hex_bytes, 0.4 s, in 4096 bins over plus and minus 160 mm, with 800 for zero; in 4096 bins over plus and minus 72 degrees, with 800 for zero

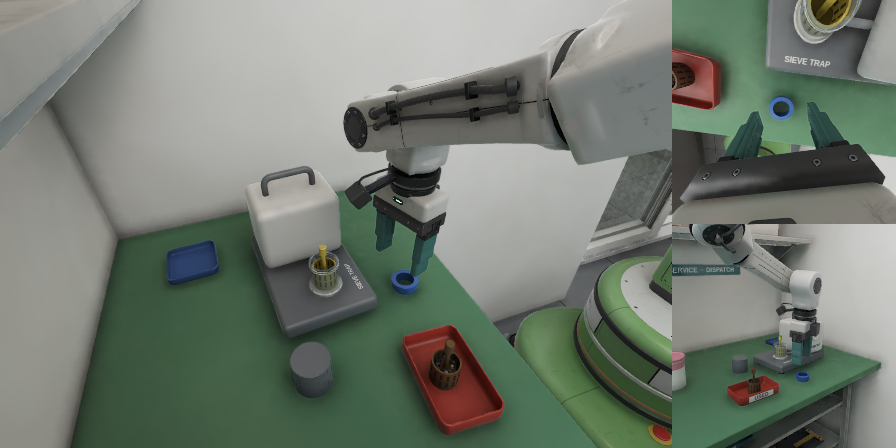R 81 392 443, -7 100 -1, -63 -4 77, 63. Base. Camera 466, -3 60 80, 100 5 0

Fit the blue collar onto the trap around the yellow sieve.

7A17CE91983A7B5768540800800800
